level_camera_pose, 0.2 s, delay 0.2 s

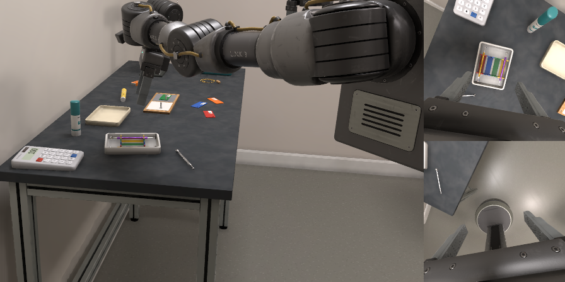R 238 178 1252, 0 100 0, 76 0 65, 110. L -161 348 1265, -25 97 -3, -16 -1 99, 85. Camera 1288, 2 34 94, 100 -5 0
R559544563500600500576500565110 L460587566475597497484499599085

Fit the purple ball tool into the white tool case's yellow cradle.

L460585565479598497484500599110
